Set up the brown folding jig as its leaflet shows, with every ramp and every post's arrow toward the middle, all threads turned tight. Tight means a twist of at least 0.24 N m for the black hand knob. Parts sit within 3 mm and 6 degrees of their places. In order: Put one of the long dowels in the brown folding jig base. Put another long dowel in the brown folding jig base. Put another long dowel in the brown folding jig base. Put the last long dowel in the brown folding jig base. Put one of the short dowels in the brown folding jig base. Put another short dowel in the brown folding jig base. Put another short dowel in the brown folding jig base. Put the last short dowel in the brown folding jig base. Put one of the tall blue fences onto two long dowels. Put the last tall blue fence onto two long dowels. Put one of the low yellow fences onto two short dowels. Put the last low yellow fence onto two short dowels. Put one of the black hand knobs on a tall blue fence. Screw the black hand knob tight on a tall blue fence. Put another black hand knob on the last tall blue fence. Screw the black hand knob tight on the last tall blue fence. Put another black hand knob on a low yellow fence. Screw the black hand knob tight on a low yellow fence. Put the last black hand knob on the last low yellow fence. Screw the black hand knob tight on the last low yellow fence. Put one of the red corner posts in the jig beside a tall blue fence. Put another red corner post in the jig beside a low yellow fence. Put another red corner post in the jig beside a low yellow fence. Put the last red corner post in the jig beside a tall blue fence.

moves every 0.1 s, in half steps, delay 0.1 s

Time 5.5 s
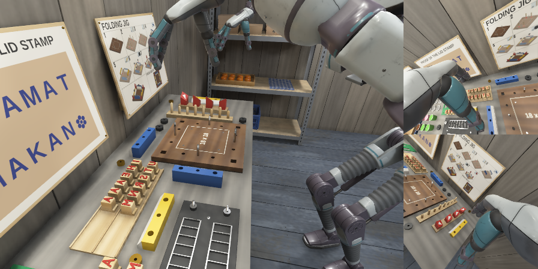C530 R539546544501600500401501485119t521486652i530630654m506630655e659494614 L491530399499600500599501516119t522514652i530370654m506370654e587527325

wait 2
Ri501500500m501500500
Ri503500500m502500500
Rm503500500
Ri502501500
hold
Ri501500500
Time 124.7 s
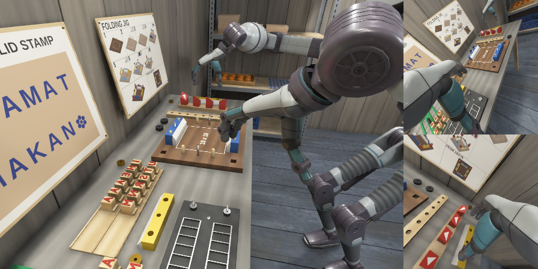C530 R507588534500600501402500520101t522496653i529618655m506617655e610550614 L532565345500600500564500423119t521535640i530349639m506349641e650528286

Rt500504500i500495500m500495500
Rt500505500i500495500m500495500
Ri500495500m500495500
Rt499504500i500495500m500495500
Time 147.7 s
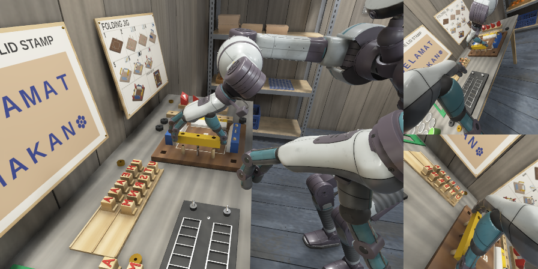C530 R497596412497597524401494511119t522475645i530630650m506639651e542537511 L538565308500600500564500423119t521535640i530349639m506349641e660533283

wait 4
R500502500
R500504500502498498500
R500504502
R500502502500498500500
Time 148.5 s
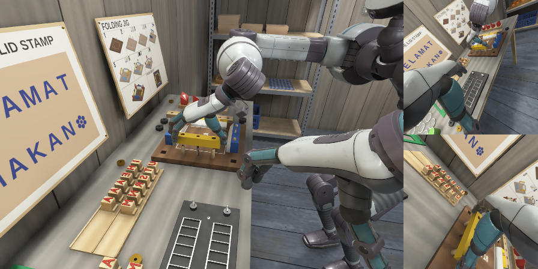C530 R497597412498597524401495510119t522475645i530630650m506639651e542538511 L538565308500600500564500423119t521535640i530349639m506349641e660533283

R500502500
R500506500
R500510500
R500512500
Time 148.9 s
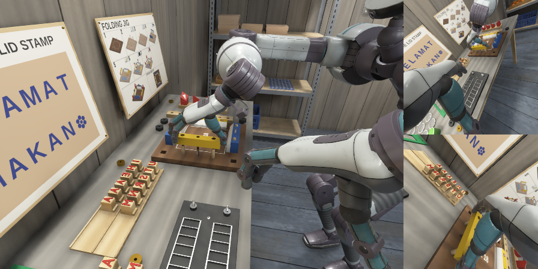C530 R497598412498597524401495509119t522475645i530630650m506639651e542538511 L538565308500600500564500423119t521535640i530349639m506349641e660533283

R500510500
R500510500
R500512500e500500498
R500512500
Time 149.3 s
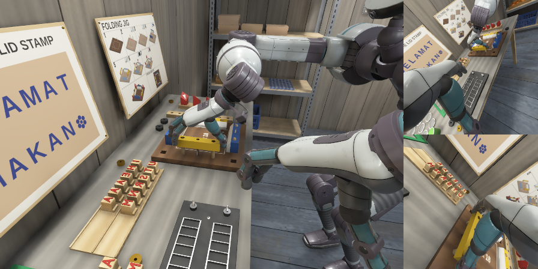C530 R497600412497597524401495509119t522475645i530630650m506639651e542540511 L538565308500600500564500423119t521535640i530349639m506349641e660533283

R500508500
hold
hold
hold
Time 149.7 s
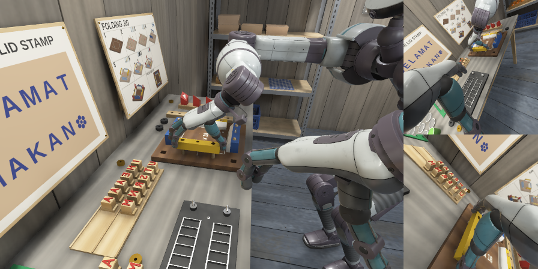C530 R497602412498597524401495509119t522475645i530630650m506639651e542540511 L538565308500600500564500423119t521535640i530349639m506349641e660533283

R502516500
R500532500t497504501i499502500m501483503
R500536500
R500526498
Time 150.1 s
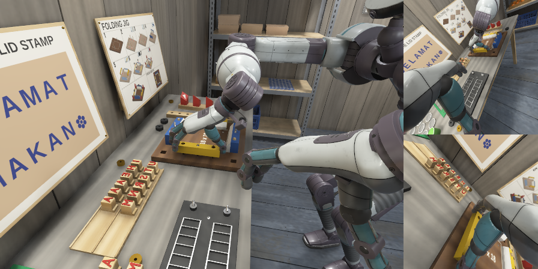C530 R497607412498597524401495509119t521475645i530632650m506639651e542542511 L538565308500600500564500423119t521535640i530349639m506349641e660533283

R500514500
R500504500
hold
Rm501485503
hold
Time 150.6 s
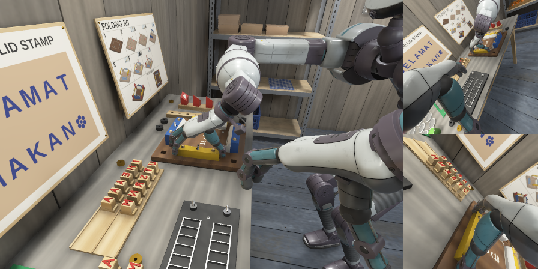C530 R497609412498597524401495509119t521475645i530632650m505639651e542545510 L538565308500600500564500423119t521535640i530349639m506349641e660533283

Rm501483503 Lt500498502i499503503m499509502
Lt501492506i496509508m499545502
Lt501486509i493514510m501580481
Lt500483509i493516509m503576458
Lt500487506i496513506m503545455
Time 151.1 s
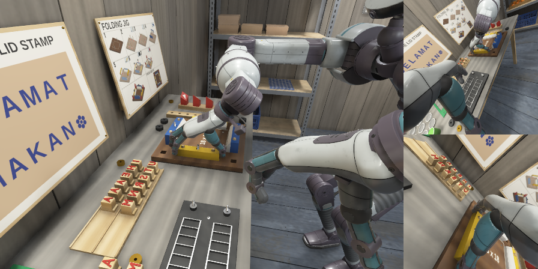C530 R497609412498597524401495509119t521475645i530632650m505639651e542545510 L538565308500600500564500423119t522527645i526357647m506400640e660533283

hold
Lt500497501m500504490
Lm500501496
hold
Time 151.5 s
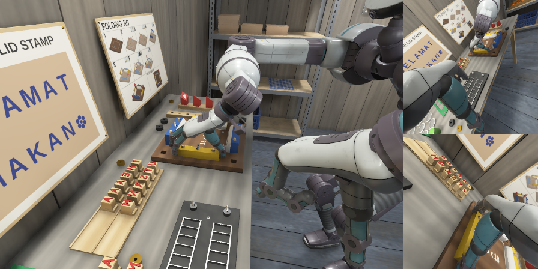C530 R497609412498597524401495509119t521475645i530632650m505639651e542545510 L538565308500600500564500423086t522514652i522370653m509445595e660533283

hold
Rt497504502m501487502 Lt500493502i500501501
Rt496501501m500495501 Lt500489502i500505502
Rt500500499m500501500 Lt500487501i500507502
Rt501500499i500501499 Lt500489500i500509501
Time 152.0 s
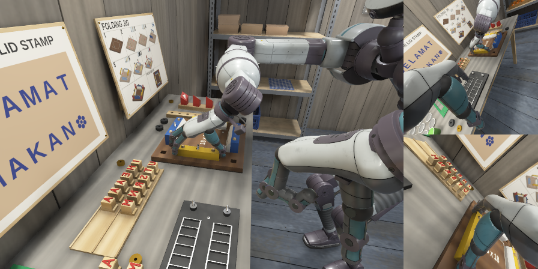C530 R497609412498597524401495509119t520474645i530632650m505640651e542545510 L538565308500600500564500423078t522508653i522373653m509445593e660533283

Rt501500499i500502499m500500499 Lt500490500i500510501
Rt500499500i500502499m500500499 Lt500490500i500510500
Rt499497498i500504498m500502498 Lt500489500i500510500
Rt499493496i500508495m501506494 Lt500489500i500510500
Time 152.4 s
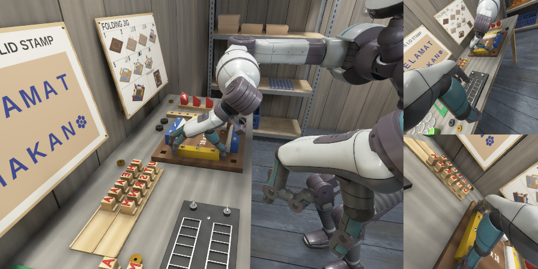C530 R497609412498597524401495509119t521473644i530634650m505642650e542545510 L538565308500600500564500423057t522493653i522386655m509445593e660533283

Rt498489493i500512492m501511490 Lt500490500i500510500
Rt500493495i500511492m501508492 Lt500491500i500510500
Rt501499499i500508495m500503496 Lt500492500i500510500
Rt502503502 Lt500499500i500510500
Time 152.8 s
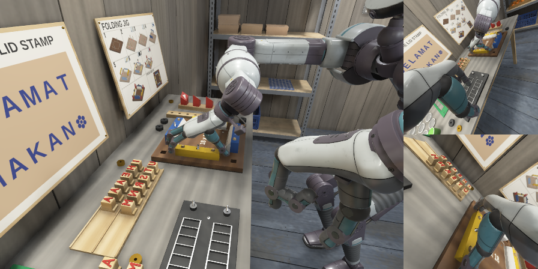C530 R497609412498597524401495509119t520462637i530646642m506651641e542545511 L538565308500600500564500423038t522480653i522399655m509445593e660533283

Lt500498500i500505500
Rm500500501 Lt500497500i500504500
Lt500500499i500503500
Lt500495499i501509499m500500498
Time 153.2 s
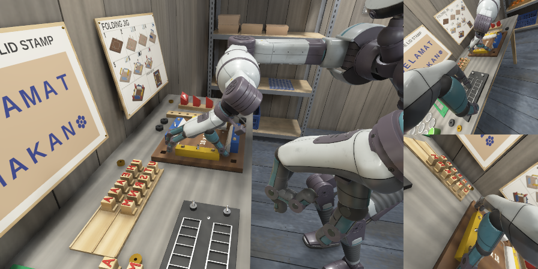C530 R497609412497597524401495509119t521465639i530650640m506651640e542545511 L538565308500600500564500423028t522476653i522408655m509446593e660533283

R500498500 L498502498t499500500i500501500m500500499
R500480502e500482504 L484512490500494500500t500499501
R500458510500498500500e500472510 L466524478500488500500m500500501
R500446538500492498500e504468548 L448538466500480500500
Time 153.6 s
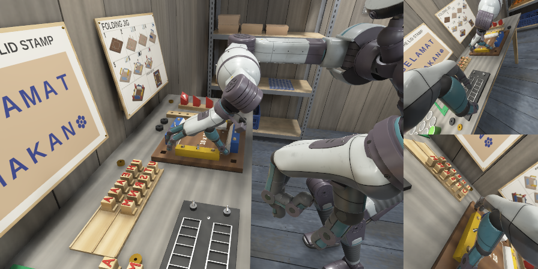C530 R497606413497597524401495509119t521465639i530650640m506651641e542543511 L535567307500600500566500425026t521475653i522411655m509446592e659533283

R500448570500486496500e510468588 L434548458500470500500
R500456592498480496500e515476610 L428552456498462500500
R499464602498476496500e523484622 L426554454498458502500e466500506
R499468604498474494500e533484630 L426552452498454502500
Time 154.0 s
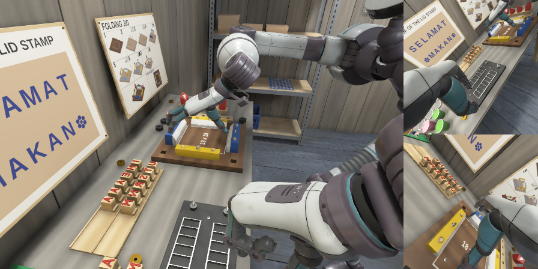C530 R498596428496597523400497497119t522465639i530650640m506651641e544537527 L521577298501600501582500442026t521474654i522410655m509446593e652533285

R500468602498472494500e541484628 L426552450498452502500
R501470604498470494500 L428556450498452502500
R499470604496468492500 L426554452498452504500
R499472604496468492500e563502620 L428554454496456502500
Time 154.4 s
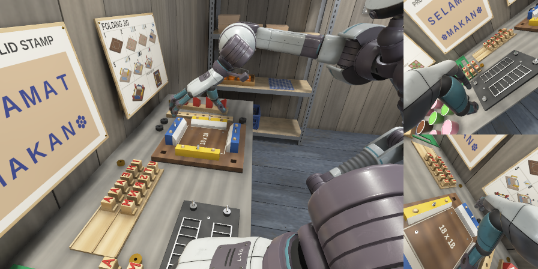C530 R498589450495598521403500475119t522465639i530650640m506651641e553534555 L505589287501600502597499474026t521474654i522410655m509446593e642533287

R499472604496466492500e569496612 L432556456496462502500
R497470604494464492500 L440550462496470504500
R499468604494464494500 L454546470498478502500
R499470606494466494500 L472538482498488502500
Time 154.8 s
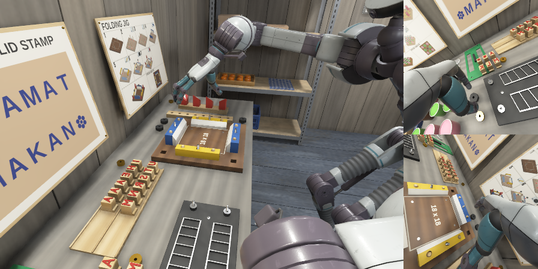C530 R498583473495598517413504450119t522465639i530650640m506651641e568534580 L491600278501600501600499499026t521474654i522410655m509446593e629535292

R497470606494466492500e574506576 L486530490498494502500
R497470606492464492500e572506568 L496516494
R499470604492466492500e566506556 L498504498e498498500
R499472604494468492500e558506546
